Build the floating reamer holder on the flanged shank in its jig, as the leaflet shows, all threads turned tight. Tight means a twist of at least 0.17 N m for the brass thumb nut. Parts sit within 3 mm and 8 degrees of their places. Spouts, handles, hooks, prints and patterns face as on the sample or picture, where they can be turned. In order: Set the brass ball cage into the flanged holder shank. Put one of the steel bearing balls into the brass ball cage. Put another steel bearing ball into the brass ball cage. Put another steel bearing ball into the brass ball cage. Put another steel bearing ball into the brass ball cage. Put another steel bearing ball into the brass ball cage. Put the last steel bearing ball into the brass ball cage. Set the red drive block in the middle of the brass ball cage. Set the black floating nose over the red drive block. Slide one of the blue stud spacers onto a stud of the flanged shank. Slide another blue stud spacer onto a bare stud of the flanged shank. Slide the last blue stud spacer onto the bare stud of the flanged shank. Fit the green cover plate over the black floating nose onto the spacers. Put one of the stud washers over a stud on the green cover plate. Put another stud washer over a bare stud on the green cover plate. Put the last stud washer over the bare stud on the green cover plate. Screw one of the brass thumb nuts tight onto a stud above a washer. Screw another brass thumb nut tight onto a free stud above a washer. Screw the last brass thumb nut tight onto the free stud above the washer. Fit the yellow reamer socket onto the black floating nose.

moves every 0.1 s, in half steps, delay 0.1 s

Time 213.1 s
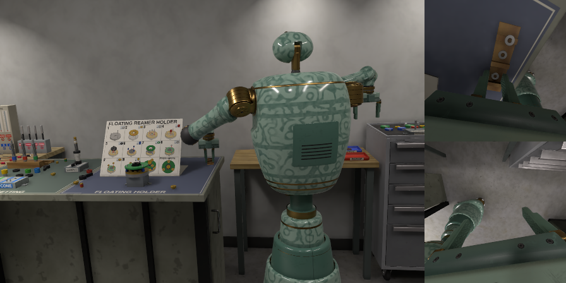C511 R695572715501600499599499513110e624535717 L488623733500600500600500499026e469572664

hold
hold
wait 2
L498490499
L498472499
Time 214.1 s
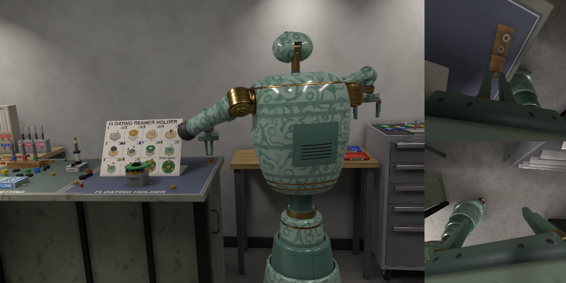C511 R695572715501600499599499513110e624535717 L489608731500600501600500502015e463563663

L503412435498482499500
L495418428498480499500
L479426424498482499500
L463434421498482499500
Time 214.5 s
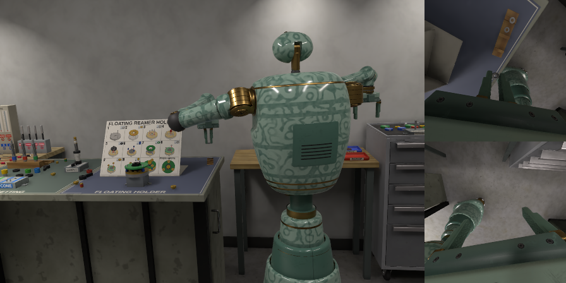C511 R695572715501600499599500513110e624535717 L487590716500600501599500515015e454550653

L445448422498484499500
L430464425498486499500
L418480430498488499500
L412490433498490499500
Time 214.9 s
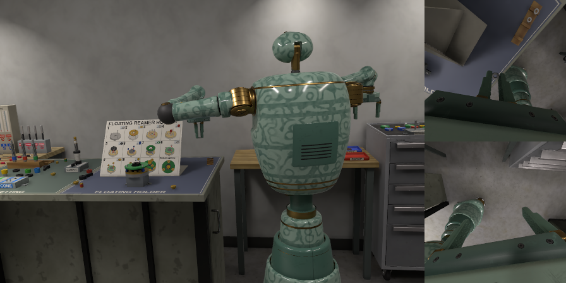C511 R695572715501600499599500513110e624535717 L473582700500600501597500526015e447539633

L410498436497492501500
L408504440499494502500
L407510442500496500500
L407512444500496500500
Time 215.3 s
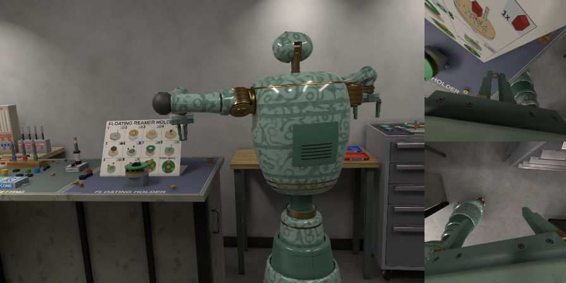C511 R695572715501600499599500513110e624535717 L453583687501600500595499531015e448526615

L406514446501496503500
L405514448501496503500
L405514448500496500500
L404514447500496500500
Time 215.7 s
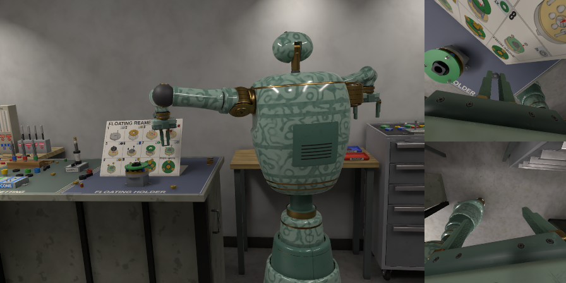C511 R695572715501600499599500513110e624535717 L432586675501600500594499534015e450520606

L403512451
L406512455499498502500
L420522463
L439534474
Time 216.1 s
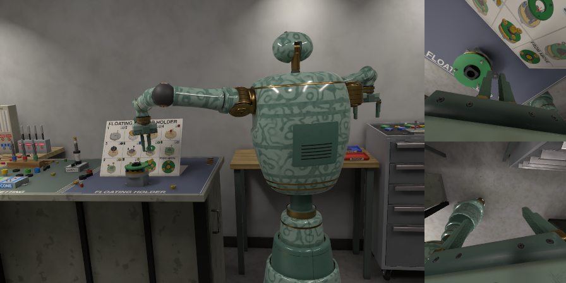C511 R695572715501600499599500513110e624535717 L414589667501600500593499536015e450520605

L466536487
L490530497
L502518501
hold
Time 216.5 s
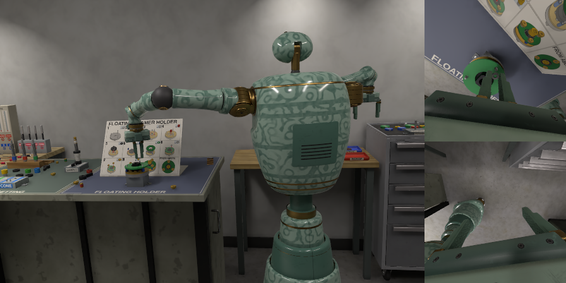C511 R695572715501600499599499513110e624535717 L407596664500600500593500536015e449523608

hold
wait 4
L503500499
hold
hold
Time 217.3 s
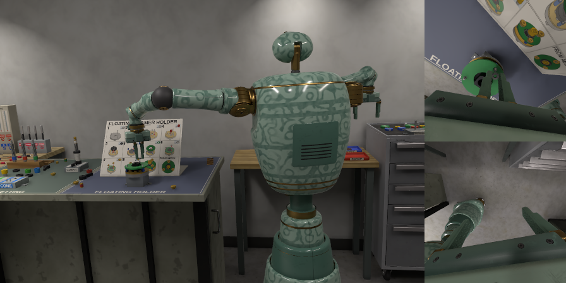C511 R695572715501600499599499513110e624535717 L408596664500600500593500535015e449523608

hold
L497504505
L495508509
L495512504
L499514502
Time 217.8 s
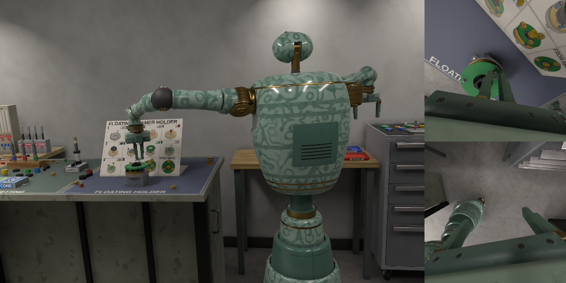C511 R695572715501600499599499513110e624535717 L407598665500600500593500536015e449524609

L500514500
L500512500
L501510498
L501508498
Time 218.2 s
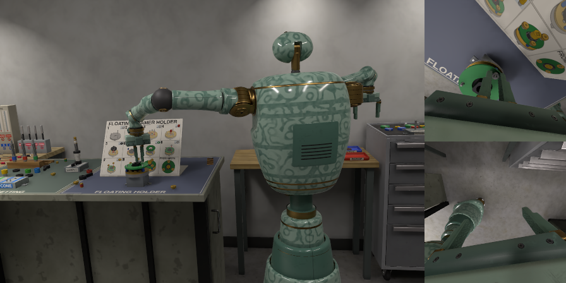C511 R695572715501600499599499513110e624535717 L407601666500600500593500536015e449525610

L501506498
hold
hold
hold
L501502498500500500510
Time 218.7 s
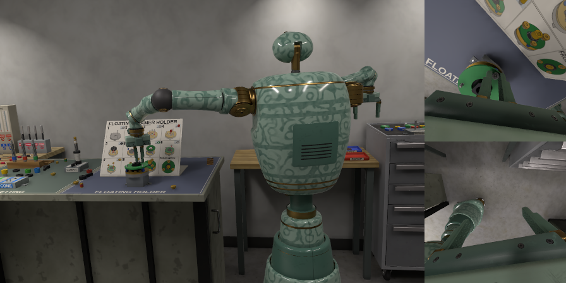C511 R695572715501600499599499513110e624535717 L407601666500600500593500535015e449525610

L501502498500500500507
hold
L500502500
L500496500
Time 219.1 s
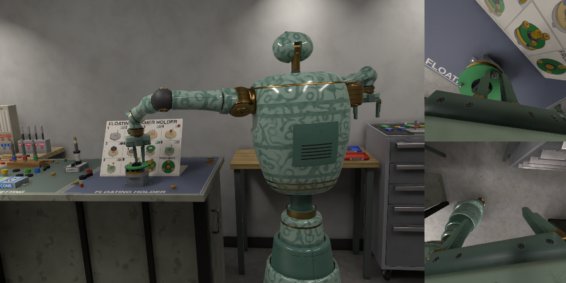C511 R695572715501600499599499513110e624535717 L407601665500600500594500535022e449525610

L500486500
L500466500500500500504
L504444500
L529444510500502500500e507488481
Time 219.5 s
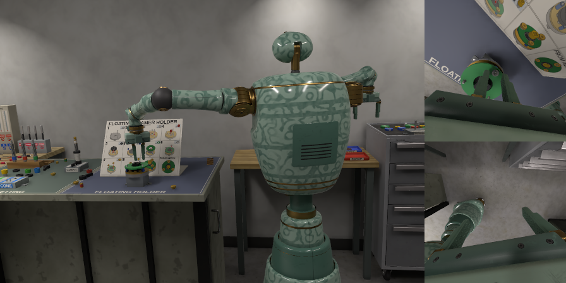C511 R695572715501600499599499513110e624535717 L407595666500600500593500535026e449523609

L564460525500506500500e506490482
L587472536500508500500
L598476538500510500500
L599478536498512499500
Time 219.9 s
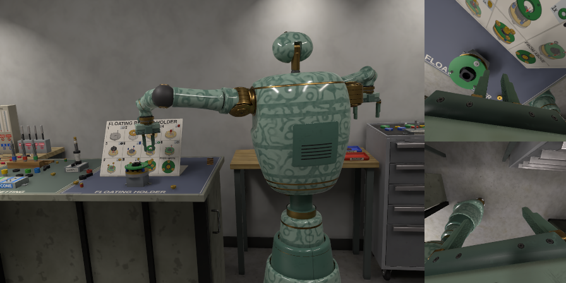C511 R695572715501600499599499513110e624535717 L422588671499600500595500531026e450521606

L600480535499512497500
L602484536501514498500
L601486537501514498500
L600490539499514497500
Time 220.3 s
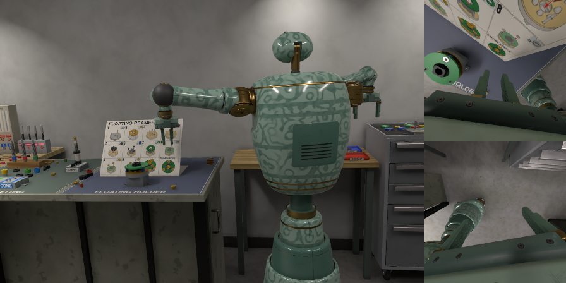C511 R695572715501600499599499513110e624535717 L443584679499600500598501522026e450520606

L599494541499514497500
L598500547501514498500
L595506552500514500500
L589512558498514499500
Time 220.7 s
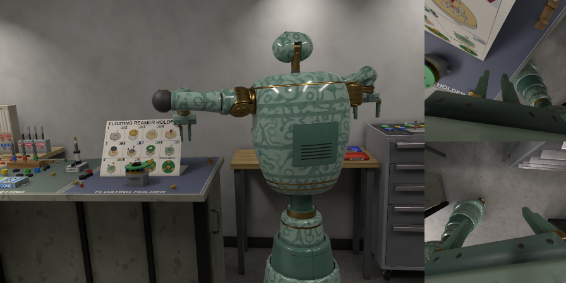C511 R695572715501600499599499513110e624535717 L467583690499600500599501510026e447530620

L580518565501512498500e502576593
L572526571501510498500e514568600
L563532575500510500500
L553538581500508500500
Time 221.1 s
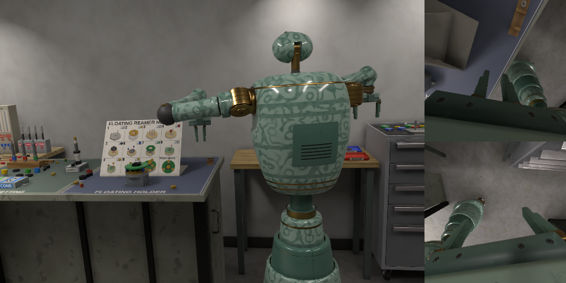C511 R695572715501600499599499513110e624535717 L483588705500600500600500501026e450546642

L539544585500506500500
L527548589
L518552589
L506554589
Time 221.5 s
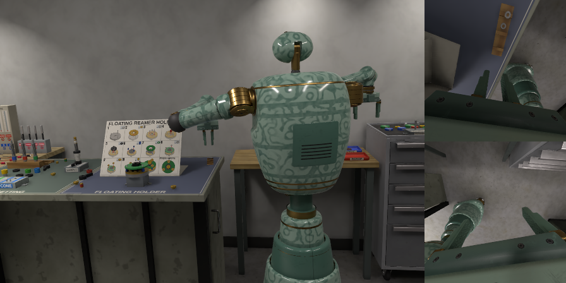C511 R695572715501600499599499513110e624535717 L490599724500600499600500499026e459557660

L499556590
L496558576
L495562557
L494556534
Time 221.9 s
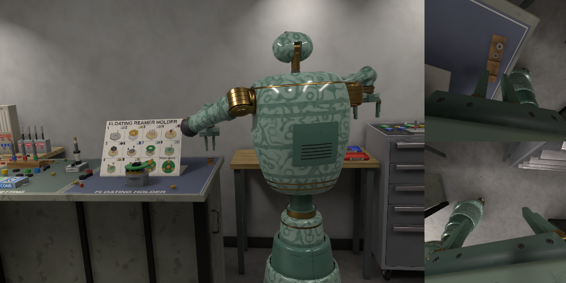C511 R695572715501600499599499513110e624535717 L490609740500600499600500499026e468563670

L495544513
L495526501
L497512498
hold
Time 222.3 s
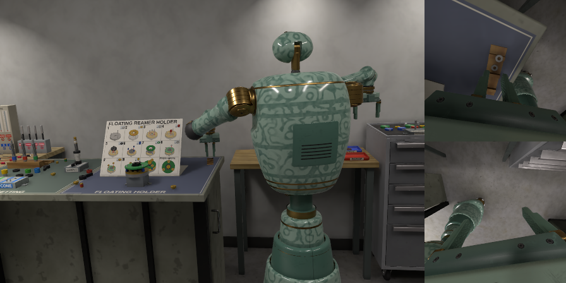C511 R695572715501600499599499513110e624535717 L490618743500600499600500499026e473568673

hold
hold
L498498499
hold
L497498498
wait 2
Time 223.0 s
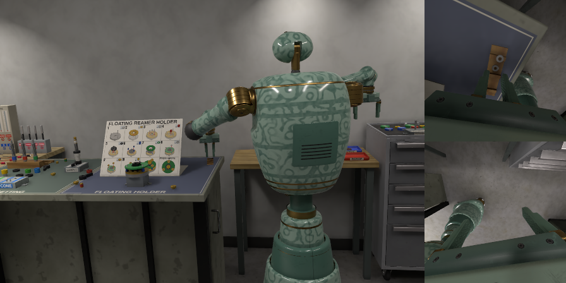C511 R695572715501600499599499513110e624535717 L489618743500600500600500499026e473568672

hold
L500506504
L500514507
L499522509
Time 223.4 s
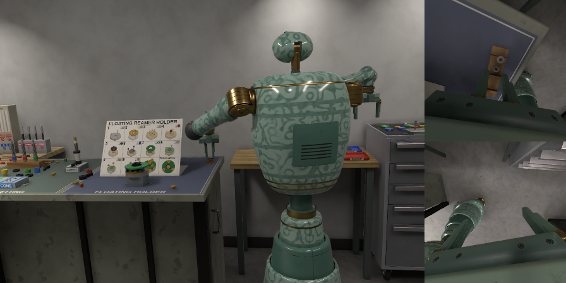C511 R695572715501600499599499513110e624535717 L489619744500600500600500499026e474568673

L499524509
L500520504
L500514500
hold
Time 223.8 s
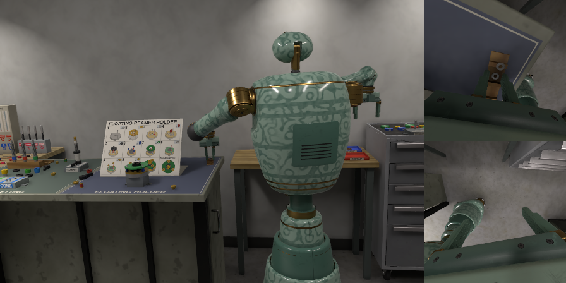C511 R695572715501600499599499513110e624535717 L489623745500600500600500499026e476570674

L501504498
hold
L501504498500500500474
hold
hold
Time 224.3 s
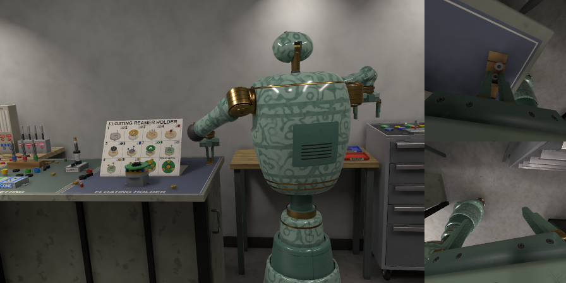C511 R695572715501600499599499513110e624535717 L489623745500600500600500499015e476570674

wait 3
L499490497
L499472497
L500442496500498500500
L501418487500494500500
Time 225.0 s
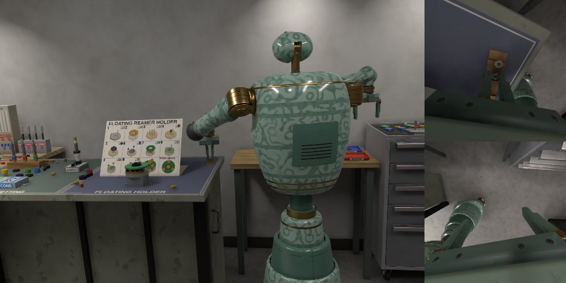C511 R695572715501600499599499513110e624535717 L489619745500600500600500499015e475569674

L502410464500484500500
L501412443498476499500
L499416426498474499500
L497422417498474499500
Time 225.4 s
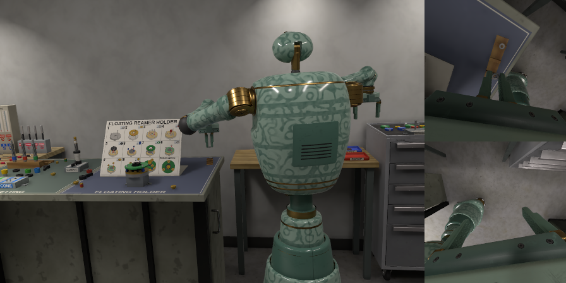C511 R695572715501600499599499513110e624535717 L489598734499600501599500514015e463558667

L492428414498476499500
L481434413497482498500
L467446409497488498500
L453460409498492499500
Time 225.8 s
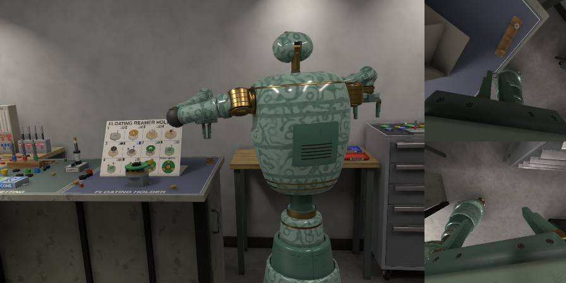C511 R695572715501600499599500513110e624535717 L485585715500600501596500528015e452546652

L440476412498494499500
L428488417498496499500
L420498422498494499500
L414504425498492499500
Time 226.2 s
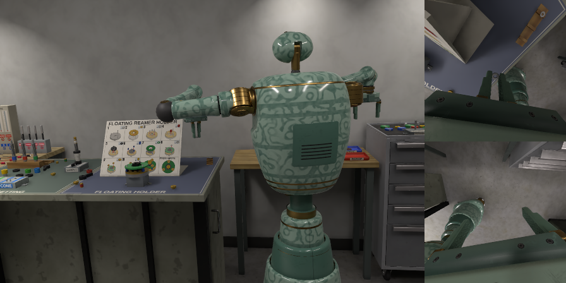C511 R695572715501600499599500513110e624535717 L470582697500600500595500532015e447536629

L411508430499490502500
L411510435499486502500
L410510436500482500500
L410510436500480500500
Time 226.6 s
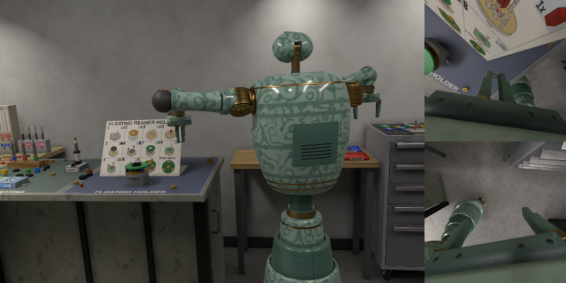C511 R695572715501600499599500513110e624535717 L453584685500600500592500540015e448526614

L410510436501478503500
L409510438501476503500e514482460
L409508438500476500500
L409508438500474500500
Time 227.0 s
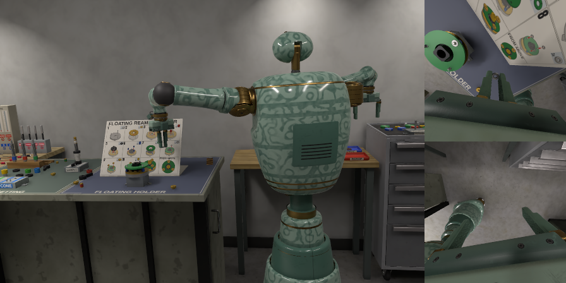C511 R695572715501600499599500513110e624535717 L430586670501600500582499557015e452518602

L408508440499472502500
L407506442499472502500
L406504443499474502500
L409506445499478502500
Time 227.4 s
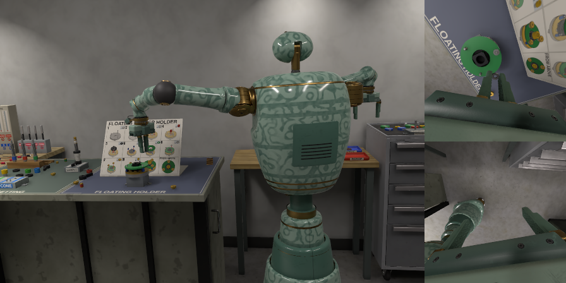C511 R695572715501600499599500513110e624535717 L409588657501600500569499573015e452518600

L423520458499486502500
L440532472499494502500
L466536487499498502500
L490532497
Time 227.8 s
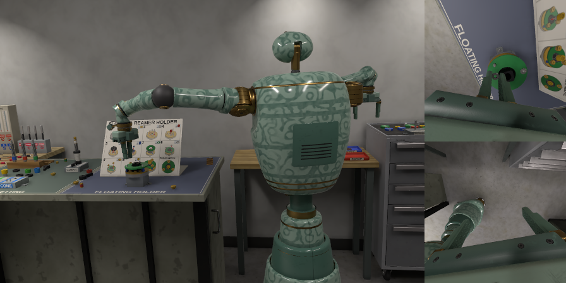C511 R695572715501600499599499513110e624535717 L396594650500600500564500577015e450522605

L502518501
L503504502
hold
hold
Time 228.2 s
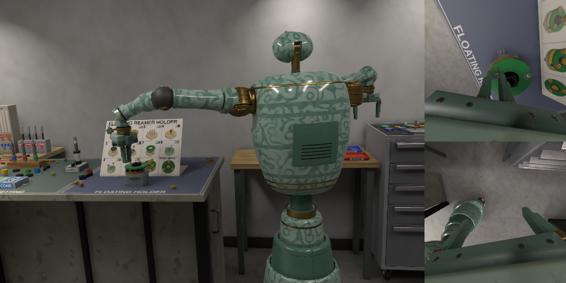C511 R695572715501600499599499513110e624535717 L396596650500600500564500577015e450523605

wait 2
L502500501
hold
L503500499
hold
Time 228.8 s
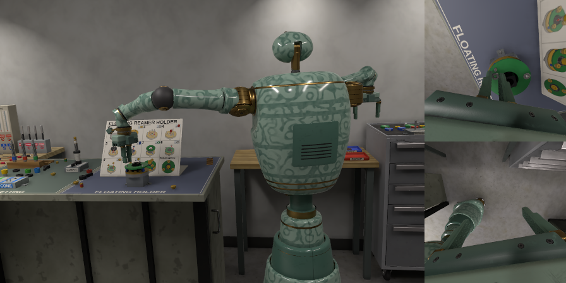C511 R695572715501600499599499513110e624535717 L396596650500600500564500577015e450523605

hold
hold
L494502503
L489506507
L492510507
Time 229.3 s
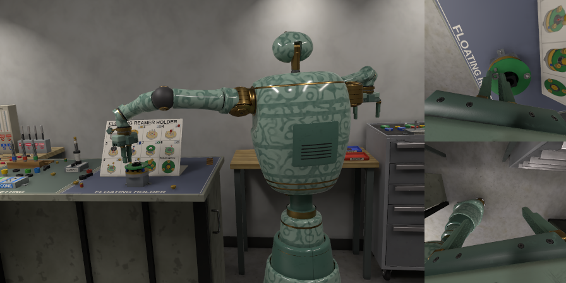C511 R695572715501600499599499513110e624535717 L396597651500600500564500577015e449524607

L496512502
L501512498
L501512498
L500512500
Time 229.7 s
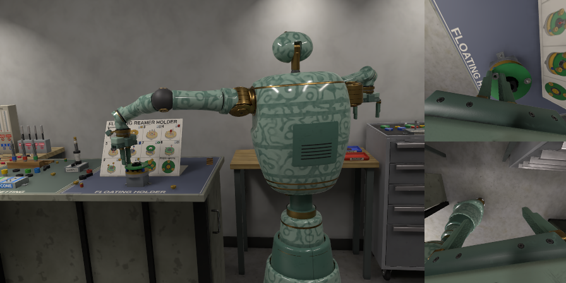C511 R695572715501600499599499513110e624535717 L395600651500600500564500577015e449525608

L500510500
hold
hold
hold
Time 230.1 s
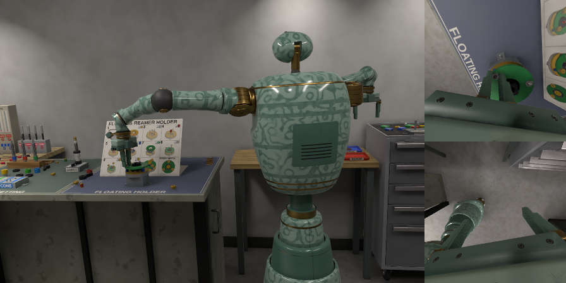C511 R695572715501600499599499513110e624535717 L395601651500600500564500577015e449525608

L501500498500500500510
L501500498500500500507
hold
hold
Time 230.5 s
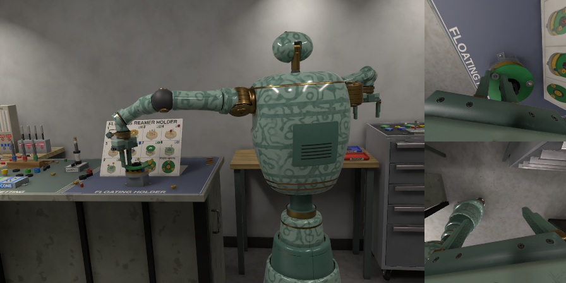C511 R695572715501600499599499513110e624535717 L395601651500600500564500577022e449525608

L500492500
L500482500
L505464503500500500504
L511444509
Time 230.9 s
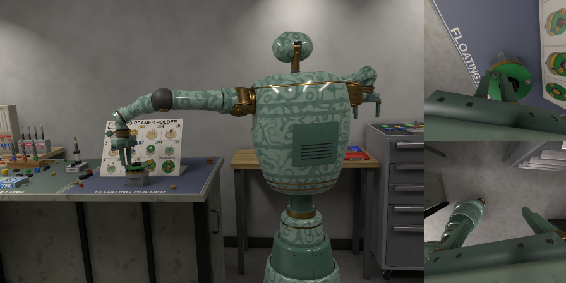C511 R695572715501600499599499513110e624535717 L395597651500600500564500577026e449524607

L531440522500502500500
L559456546
L579470559500504500500
L586476563e503494495
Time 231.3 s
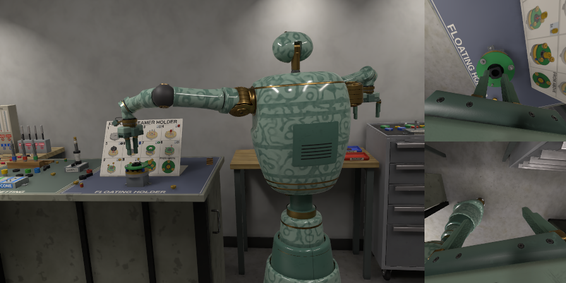C511 R695572715501600499599499513110e624535717 L406587660499600500565500576026e451520604

L589476563501504498500e500502500
L590478561501504498500
L592480560
L595482559501502498500
